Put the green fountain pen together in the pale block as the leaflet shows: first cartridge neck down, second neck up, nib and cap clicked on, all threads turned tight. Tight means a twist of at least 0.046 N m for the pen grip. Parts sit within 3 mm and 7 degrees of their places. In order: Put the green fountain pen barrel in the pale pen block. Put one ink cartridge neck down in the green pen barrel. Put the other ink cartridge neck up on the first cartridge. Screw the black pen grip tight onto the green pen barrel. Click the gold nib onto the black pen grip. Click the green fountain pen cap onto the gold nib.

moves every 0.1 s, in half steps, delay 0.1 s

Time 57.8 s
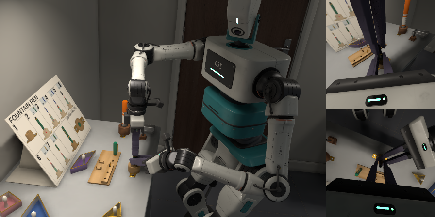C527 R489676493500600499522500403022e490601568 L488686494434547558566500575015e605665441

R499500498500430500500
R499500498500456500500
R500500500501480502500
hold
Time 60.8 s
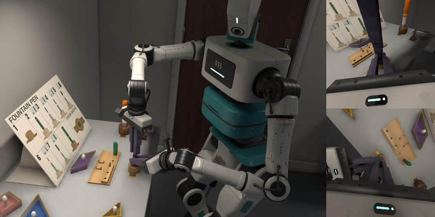C527 R489676493500600500443500582012e491602567 L488686494434547558566500575015e605665441

R499500498498606501500
R499500498500606500500
R500500500499606498500e499496498
R500500500498608501500
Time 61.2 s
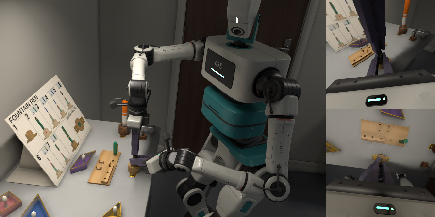C527 R489676493500600500519500598012e491603567 L488686494434547558566500575015e605665441

R500500500498608501500
R500500500500582500500
R499500498500540500500
hold
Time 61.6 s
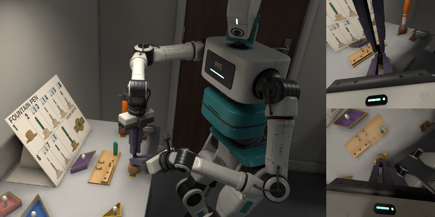C527 R489676493500600500580500560012e490602568 L488686494434547558566500575015e605665441

hold
hold
R500498500500500500510
hold
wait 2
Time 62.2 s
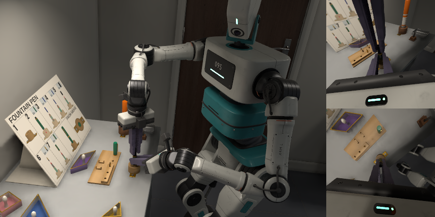C527 R489676493500600500583500556012e491602567 L488686494434547558566500575015e605665441

hold
hold
R498502501500476500500
R500502500500436500500
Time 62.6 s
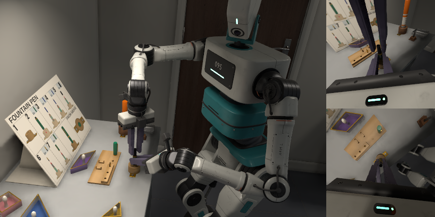C527 R489676493500600500582500557022e491602567 L488686494434547558566500575015e605665441

R500500500500408500500
R500500500500398500500
R500500500500398500500
R500500500500398500500
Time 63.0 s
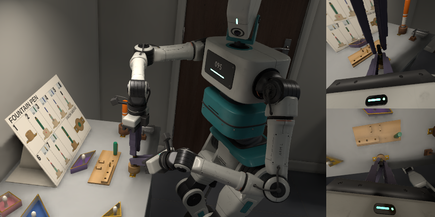C527 R489676493500600500527500596022e490602568 L488686494434547558566500575015e605665441

R500500500500398500500
R500500500500398500500
R500500500500398500500
R500500500500398500500
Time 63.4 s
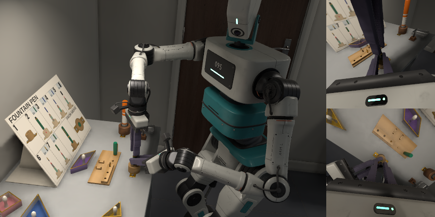C527 R489676493500600500462500592022e490602568 L488686494434547558566500575015e605665441

R500500500500398500500
R500500500500398500500
R500500500500398500500
R500500500500400500500
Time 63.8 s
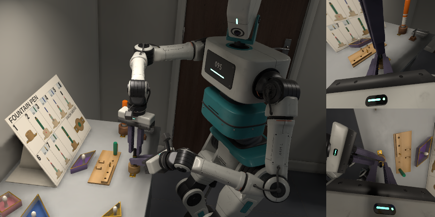C527 R489676493500600500405500531022e490602568 L488686494434547558566500575015e605665441

R500500500500400500500
R500500500500398500500
R498500501500398500500
R498500501500398500500
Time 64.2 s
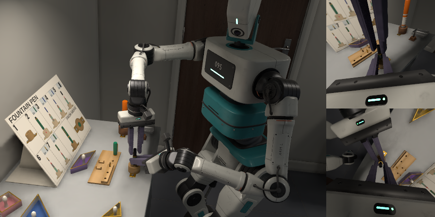C527 R489676493500600500406500465022e490601568 L488686494434547558566500575015e605665441

R500500500500398500500
R500500500501398502500
R500500500501398502500
R500500500500398500500
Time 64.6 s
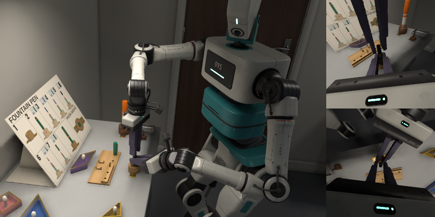C527 R489676493499600500466500406022e490601568 L488686494434547558566500575015e605665441

R500500500500398500500
R500500500500398500500
R500500500500410500500
R499500498500430500500
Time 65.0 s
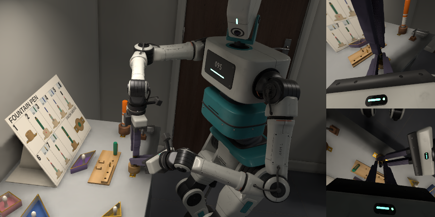C527 R489676493500600499540500408022e490601568 L488686494434547558566500575015e605665441

R499500498501456502500
R500500500501482502500
R500500500500496500500
hold
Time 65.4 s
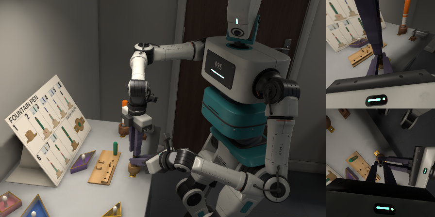C527 R489676493499600500563500423022e490601568 L488686494434547558566500575015e605665441

R500502500500500500486
hold
hold
hold
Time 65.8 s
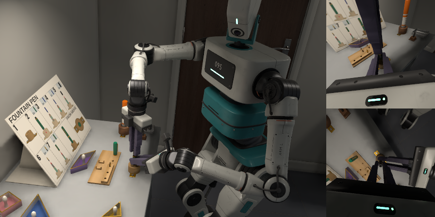C527 R489676493499600500563500423018e490601568 L488686494434547558566500575015e605665441

hold
hold
R500500500500524500495
R500500500500566500500
R500500500500596500500
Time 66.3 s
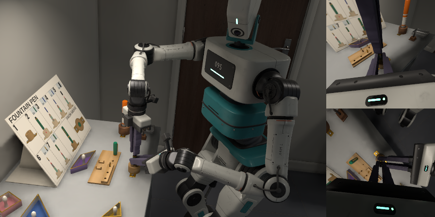C527 R489676493499600500558500418012e490601568 L488686494434547558566500575015e605665441

R502500499499606498500
R502500499499606498500e500494500
R502500499499606498500
R502500499499606498500
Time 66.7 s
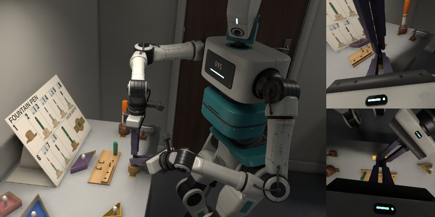C527 R489676493499600500476500403012e490601568 L488686494434547558566500575015e605665441

R502500499499606498500
R502498499499606498500
R502498499500606500500
R500498497498606501500
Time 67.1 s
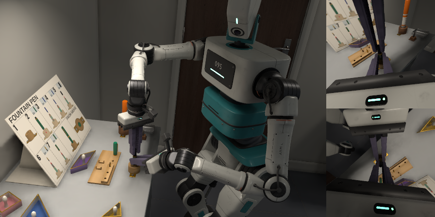C527 R489676493500600500414500449012e490601568 L488686494434547558566500575015e606665441

R500500497498606501500
R499500498497606500500
R499498498497606500500
R499498498498606501500
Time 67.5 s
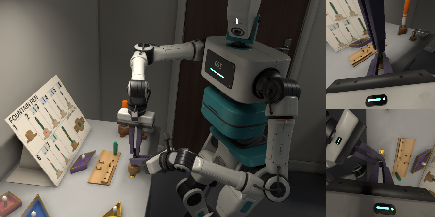C527 R489676493500600500404500526012e490601568 L488686494434547558566500575015e606665441

R499498498500606500500
R499498498500606500500
R499500498498606501500
R499500498498606501500
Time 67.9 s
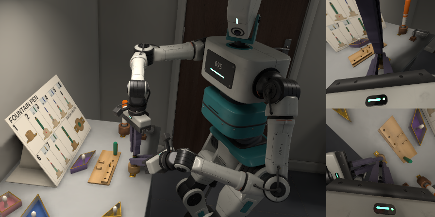C527 R489676493500600500452500588012e491602567 L488686494434547558566500575015e605665441

R499498498498608501500
R499498498500608500500
R499498498500606500500
R500500500498606501500
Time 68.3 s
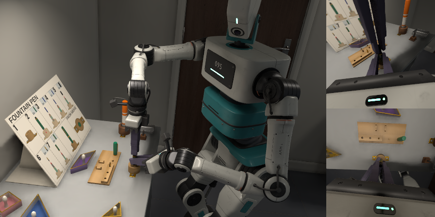C527 R489676493500600500530500595012e491602567 L488686494434547558566500575015e605665441

R500500500498606501500
R500498500499582498500
R500498500500540500500
hold
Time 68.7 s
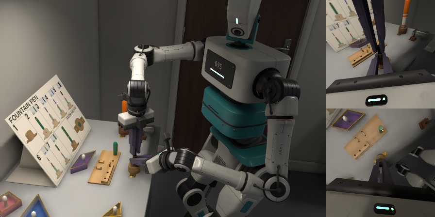C527 R489676493500600500580500560012e490603568 L488686494434547558566500575015e605665441

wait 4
R498498501
hold
hold
R500498500500500500510 L500502500
hold
hold
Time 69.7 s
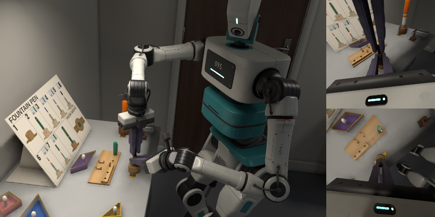C527 R489676493500600500583500556012e491603568 L488686494434547558566500575015e605665441

hold
R500498500
hold
R500500500500478500500
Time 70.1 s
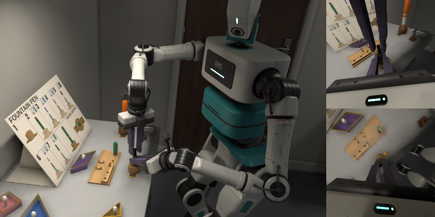C527 R489676493500600500583500556022e490603568 L488686494434547558566500575015e605665441

R500500500500436500500
R500500500500408500500
R500502500500400500500
R500502500500398500500
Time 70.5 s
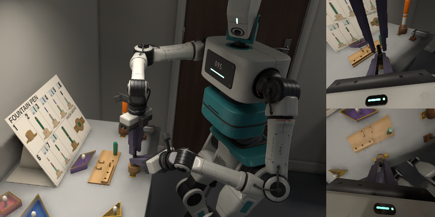C527 R489676493500600500554500584022e490602568 L488686494434547558566500575015e605665441

R500500500500398500500
R500500500500398500500
R500500500500398500500
R499500498500398500500
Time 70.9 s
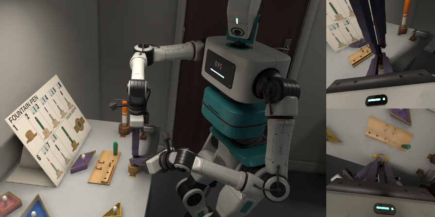C527 R489676493500600500480500598022e490602568 L488686494434547558566500575015e605665441

R499500498500398500500
R500500500500398500500
R500500500500398500500
R498500501500398500500
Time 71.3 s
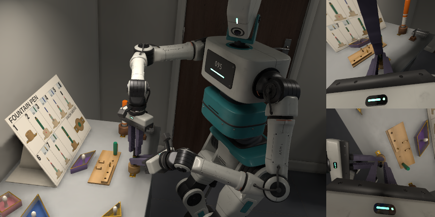C527 R489676493500600500418500557022e491602568 L488686494434547558566500575015e605665441

R500500500500398500500
R500500500500398500500
R500500500500398500500
R500500500500398500500
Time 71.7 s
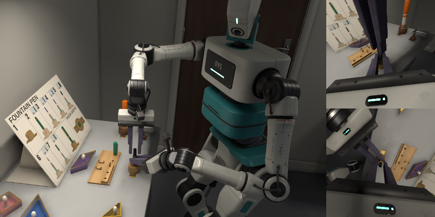C527 R489676493500600500401500483022e490602568 L488686494434547558566500575015e605665441

R500500500500398500500
R500500500500400500500
R500500500500400500500
R500500500500398500500
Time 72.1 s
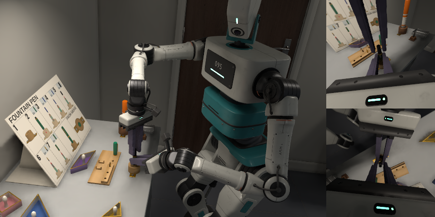C527 R489676493500600500440500420022e490601568 L488686494434547558566500575015e605665441

R500500500500398500500
R500500500501398502500
R500500500501398502500
R500500500500410500500
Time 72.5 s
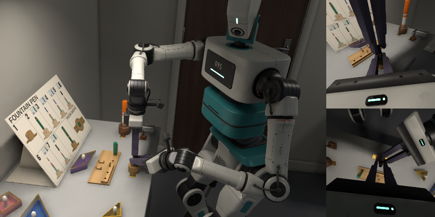C527 R489676493500600500513500401022e490601568 L488686494434547558566500575015e605665441

R500500500500430500500
R500500500500456500500
R500500500500480500500
hold
